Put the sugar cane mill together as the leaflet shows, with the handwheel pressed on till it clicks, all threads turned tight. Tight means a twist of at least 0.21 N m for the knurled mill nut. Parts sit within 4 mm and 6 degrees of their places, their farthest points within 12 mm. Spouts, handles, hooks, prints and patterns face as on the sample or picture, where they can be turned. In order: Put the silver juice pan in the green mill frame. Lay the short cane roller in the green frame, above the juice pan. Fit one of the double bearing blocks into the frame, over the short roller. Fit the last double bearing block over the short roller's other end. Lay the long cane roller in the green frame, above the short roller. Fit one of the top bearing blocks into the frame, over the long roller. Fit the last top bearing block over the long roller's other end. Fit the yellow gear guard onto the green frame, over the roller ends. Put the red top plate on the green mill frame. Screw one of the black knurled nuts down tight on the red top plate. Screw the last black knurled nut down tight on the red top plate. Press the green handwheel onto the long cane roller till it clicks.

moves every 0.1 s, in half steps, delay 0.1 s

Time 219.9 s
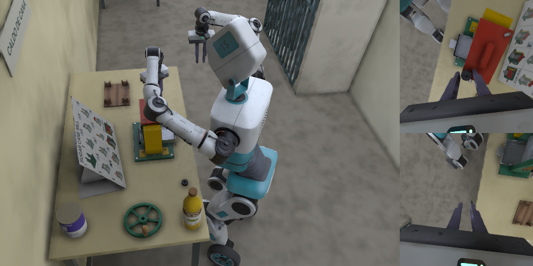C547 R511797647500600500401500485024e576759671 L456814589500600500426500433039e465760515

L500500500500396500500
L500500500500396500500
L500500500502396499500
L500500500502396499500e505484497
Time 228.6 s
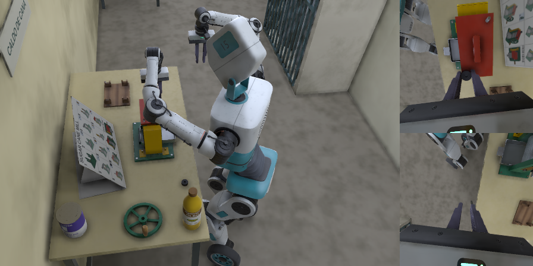C547 R511797647500600500401500485024e576759671 L456814589500600500402500478029e464762516

hold
hold
L500500500500492500500
L500500500500456500500e503488498
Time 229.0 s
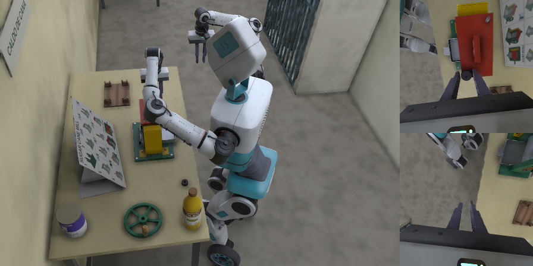C547 R511797647500600500401500485024e576759671 L456814589500600500403500478039e464762516

L500500500500418500500
L500500500500400500500
L500500500500396500500
L500500500500396500500
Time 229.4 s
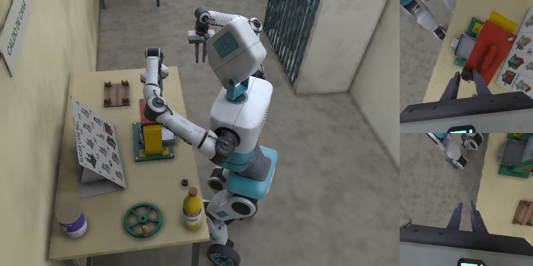C547 R511797647500600500401500485024e576759671 L456814589500600500433500426039e465760516

L500500500500398500500
L500500500500398500500
L500500500502396499500e505484497
L500500500502396499500
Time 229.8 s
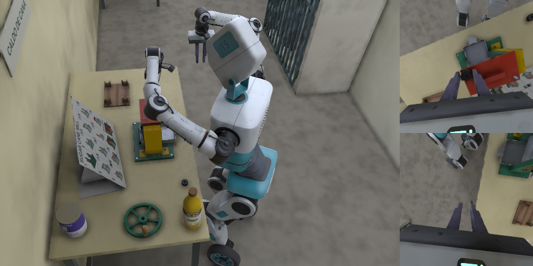C547 R511797647500600500401500485024e576759671 L456814589500600500504500400039e465758516

L500500500500396500500
L500500500500396500500
L500500500500396500500
L500500500500396500500
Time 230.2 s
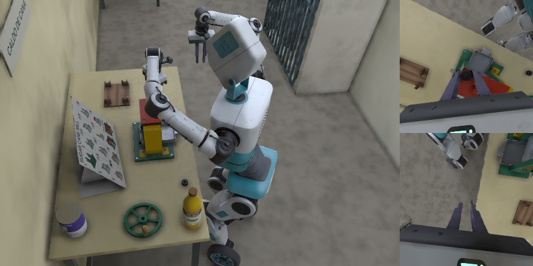C547 R511797647500600500401500485024e576759671 L456814589500600500574500433039e467755515

L500500500500396500500e511480498
L500500500500398500500
L500498500500398500500
L500500500500396500500
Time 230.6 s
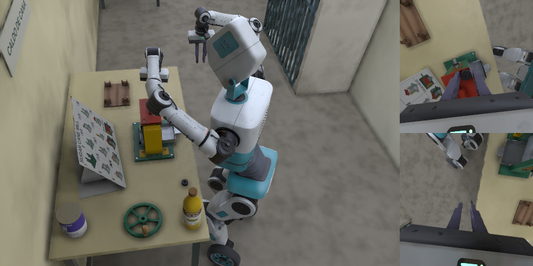C547 R511797647500600500401500485024e576759671 L456814589500600500600500504039e469751515

L500500500500396500500
L501500502500396500500
L500500500501404502500
L500500500501440502500
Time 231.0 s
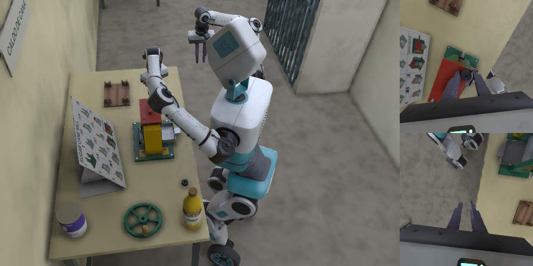C547 R511797647500600500401500485024e576759671 L456814589500600500568500574039e471748516

hold
hold
L500500500500500500500
hold
hold
L499500498500500500496
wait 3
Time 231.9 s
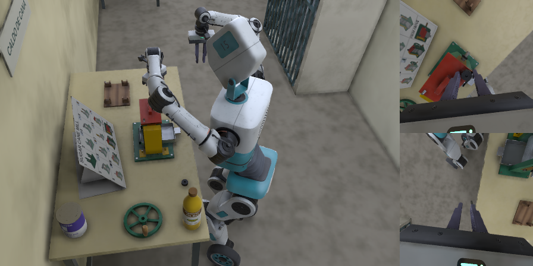C547 R511797647500600500401500485024e576759671 L456814589500600500554500584039e471747515

hold
L500500500500500500496
hold
L500500500500500500496
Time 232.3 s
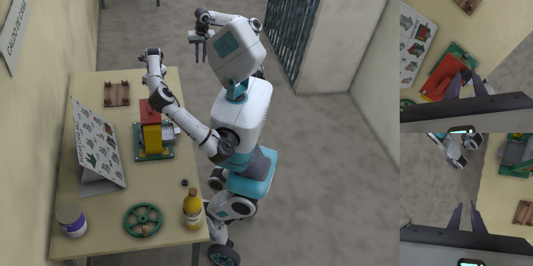C547 R511797647500600500401500485024e576759671 L456814589500600500554500584031e471747515

hold
L500500500500500500496
hold
L500500500500500500496
L500500500500508500500
L500500500500544500500e499502503
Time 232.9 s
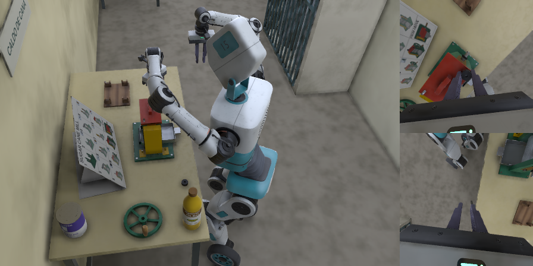C547 R511797647500600500401500485024e576759671 L456814589500600500554500584029e471747515

L500500500500582500500
L500500500500600500500
L500500500500604500500
L500500500498604501500
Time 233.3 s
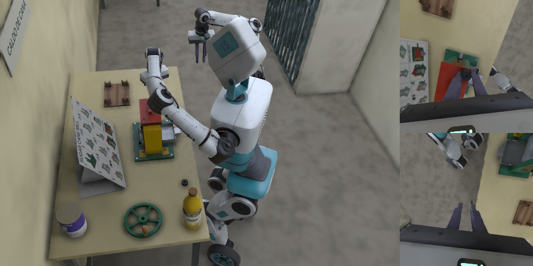C547 R511797647500600500401500485024e576759671 L456814589500600500588500547029e470749515

L500500500498596501500
L500498500498560501500
L500498500500522500500
hold
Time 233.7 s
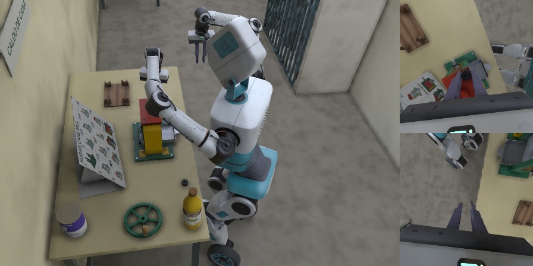C547 R511797647500600500401500485024e576759671 L456814589500600500599500484029e468752515

hold
L500498500498542501500
L500498500498586501500
L500498500500602500500e496508500
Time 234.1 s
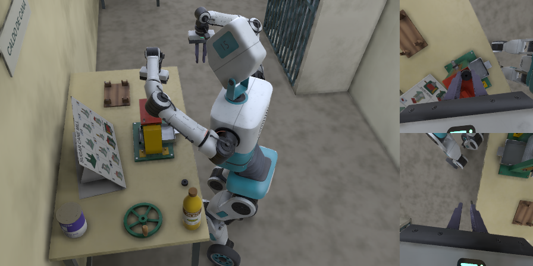C547 R511797647500600500401500485024e576759671 L456814589500600500595500470029e467753515

L500498500500604500500
L500498500500604500500
L500498500500604500500
L500498500500604500500
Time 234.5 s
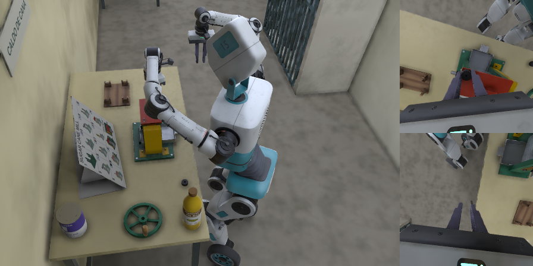C547 R511797647500600500401500485024e576759671 L456814589500600500547500412029e466756515

L500498500500604500500
L500498500500604500500
L500498500500604500500
L502498499500604500500e498504501
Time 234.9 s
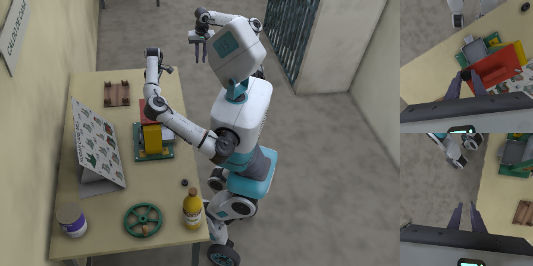C547 R511797647500600500401500485024e576759671 L456814589500600500470500404029e465759516

L502498499500604500500
L502498499500604500500
L500498500500598500500
L500498500500564500500
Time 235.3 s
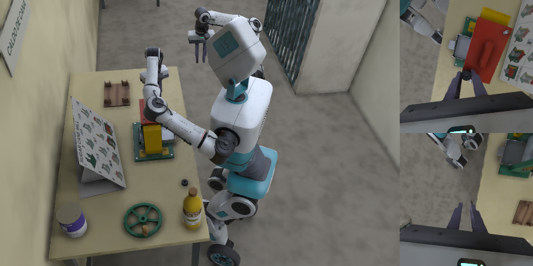C547 R511797647500600500401500485024e576759671 L456814589500600500412500452030e464761516

L500498500500524500500
hold
L501498497500504500496
hold
L501498497500504500511
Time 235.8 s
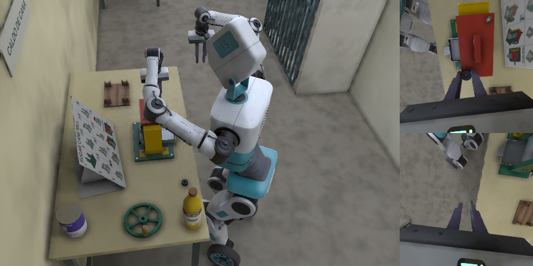C547 R511797647500600500401500485024e576759671 L456814589500600500403500477028e464762516

hold
hold
hold
hold
hold
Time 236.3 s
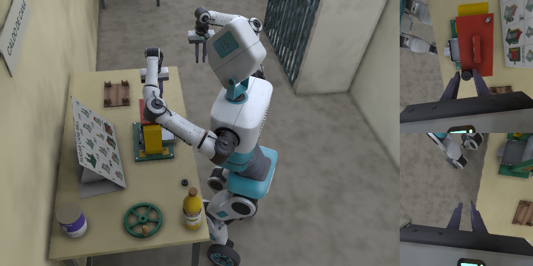C547 R511797647500600500401500485024e576759671 L456814589500600500402500478039e464762516

hold
hold
L500494500
L500484500
L501468502
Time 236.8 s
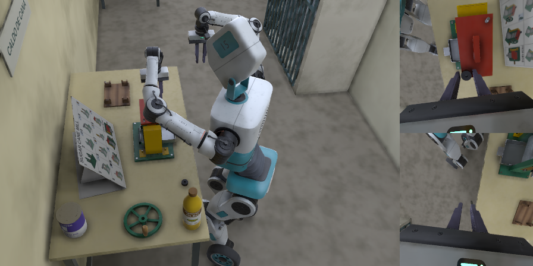C547 R511797647500600500401500485024e576759671 L456813589500600500402500479039e464761516

L501456502
L500450500
L500452500
L500464500e507498512
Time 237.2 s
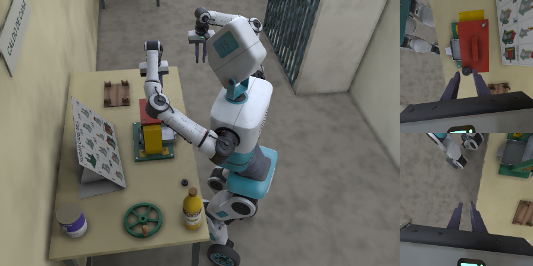C547 R511797647500600500401500485024e576759671 L456803589500600500402500479039e466757517

L500478500e500512512
Le500510507
L498498501
hold
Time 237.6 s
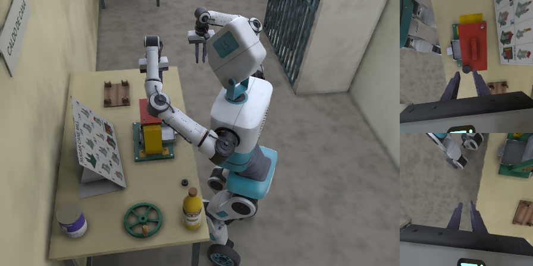C547 R511797647500600500401500485024e576759671 L456799589500600500402500479039e467758519

hold
B500500499
B500500494
B500500483
B500500471
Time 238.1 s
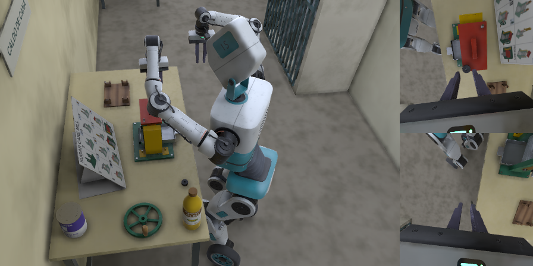C547 R511797647500600500401500485024e576759671 L457799590500600500402500479039e467758520

B500500459
R503500501 L503500501 B500500449
B500500440
R503500501 L501500502e498508504 B500500434
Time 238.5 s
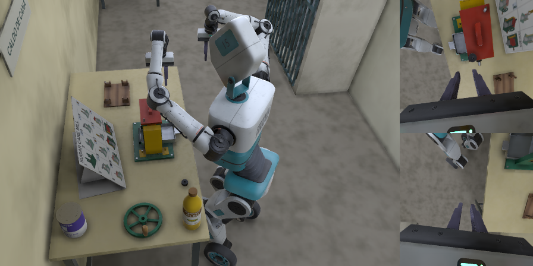C547 R525797653500600500400500497024e592759668 L464799602500600500400500491039e466758532

L501500502 B500500429
L501500502 B500500425
B500500423
B500500424
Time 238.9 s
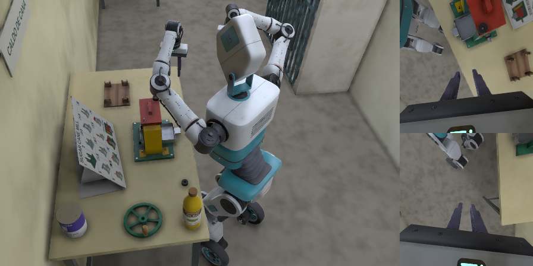C547 R551797658500600500402500519024e620759659 L480799623500600500401500512039e467759554

B500500427
B500500432
B500500438
B500500446
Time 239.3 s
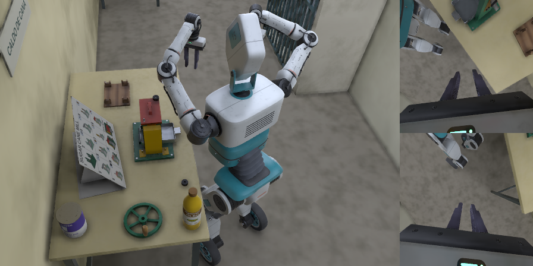C547 R578797659500600500408500540024e646759644 L501799639500600500406500534039e473759575

B500500456
R498500501 L497500499 B500500466
B500500478
R497500499 B500500490
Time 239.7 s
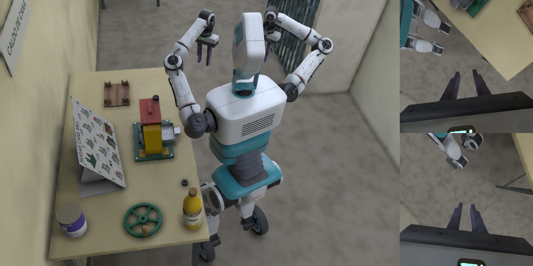C547 R595797655500600500415500553024e660759631 L516799647500600500412500547039e480759588

R497500499 L497500499e497494495 B494500498
B483500501
B468500501
B456500500
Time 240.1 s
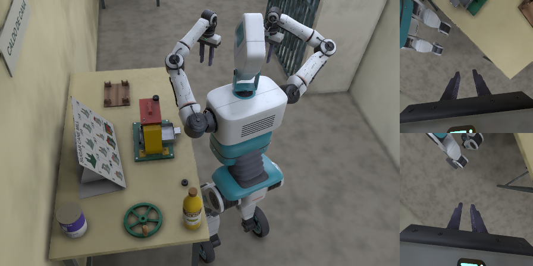C547 R598797653500600499416501554024e663759627 L519800646500600500413500549039e482758586

B446500499
B441500499
B440500500
B444500500
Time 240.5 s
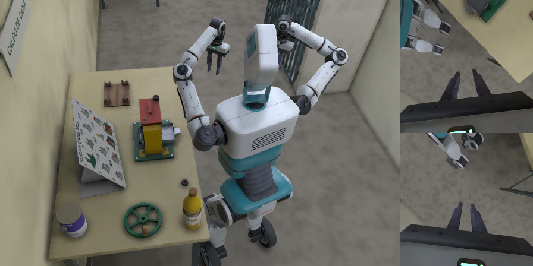C547 R609797632500600499416501554024e673759607 L530799625500600500413500549039e492758566

B450500500
B459500500
B471500500
R498500504500500500500 B486500500
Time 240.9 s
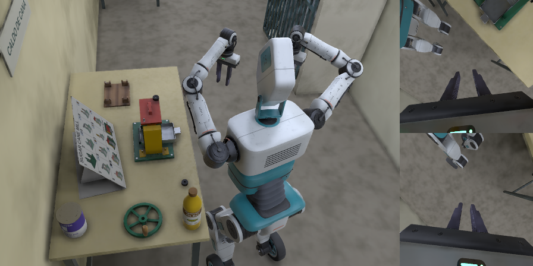C547 R619797612500600500416500554024e683759587 L540799605500600500413500549039e502758546

R498502504 B497500502
B502500507
B501500514
B500500522
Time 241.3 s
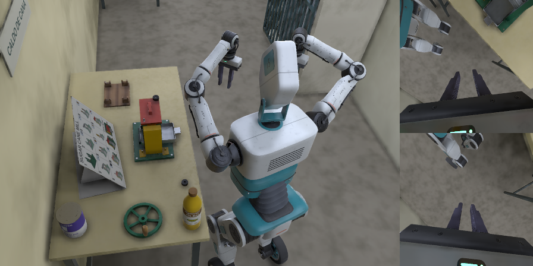C547 R619797610500600500415500553024e684759585 L540799602500600500412500548039e503758542

B500500530
R498500501 B500500536
L497502499 B499500543
R497500499 B499500549
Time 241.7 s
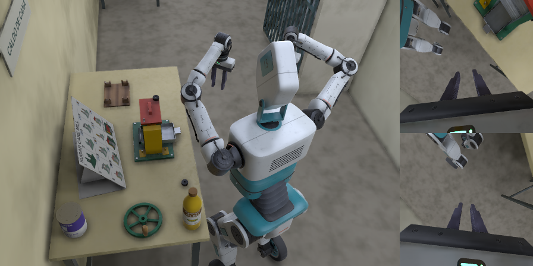C547 R609797612500600500411500546024e676759593 L531799598500600500408500540039e499758535

B500500555
B500500560
B500500565
B500500569
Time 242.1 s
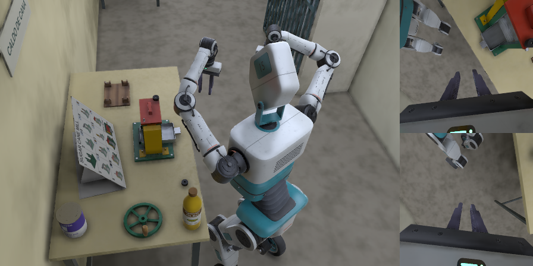C547 R589797614500600500405500531024e657759606 L514799586500600500403500525039e493758519

B500500573
L499500498500498500500 B500500576
B500500579
B500500581
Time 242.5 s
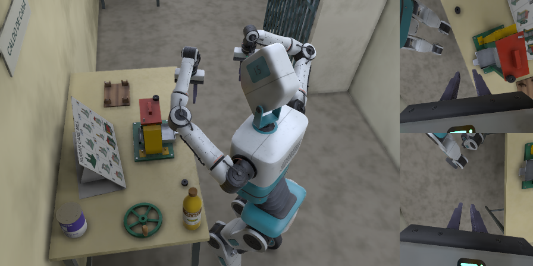C547 R562797611500600500400500509024e630759619 L495799568500600500400500502039e489758497

B500500582
B500500582
B500500582
B500500582
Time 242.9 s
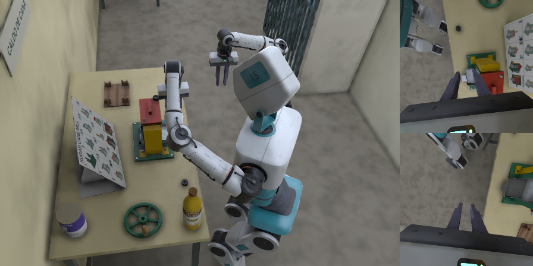C547 R533797600500600500401500484024e598759625 L479799542500600500403500477039e491758472

B500500581
B500500579
B500500576
B500500572
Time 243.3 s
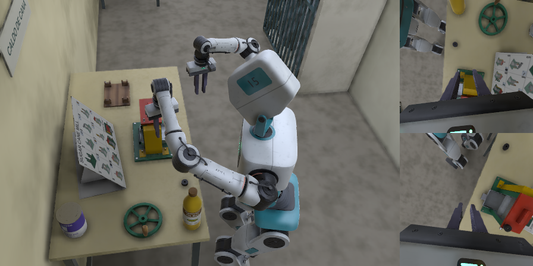C547 R508797583500600500408500460024e564759623 L470799514500600500411500453039e498758449

B500500568
B500500564
B500500559
B500500554
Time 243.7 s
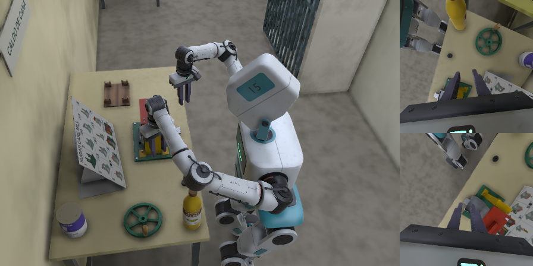C547 R490797564500600500419500441024e537759615 L468799488500600500423500436039e510758431

L499500503 B500500548
B500500542
B500500535
B500500528
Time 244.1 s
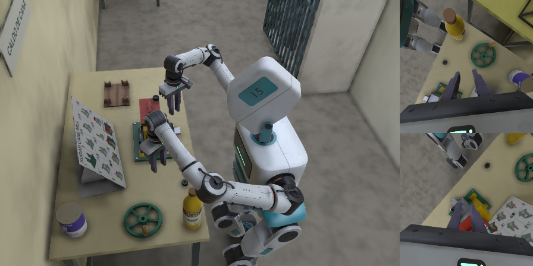C547 R480797549500600500429500430024e519759606 L470799470500600500434500425039e520758420

R501500502 B500500521
B500500514
R499500503 L499500503500502500500 B500500507
hold
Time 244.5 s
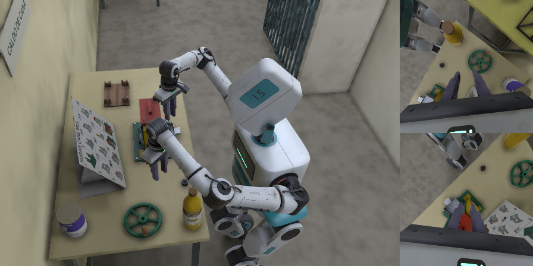C547 R477797541500600500434500425024e511759601 L472799462500600500439500421039e525758416

hold
hold
hold
R501492497500498500500
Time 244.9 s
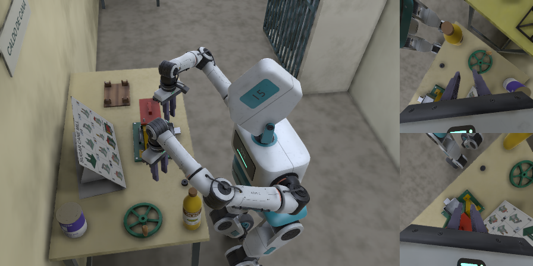C547 R477797541500600500434500425024e511759601 L472799462500600500439500421039e525758416

R505488492500496500526
R511508476500488500500
R518536461500480500500
R522558448500472500500
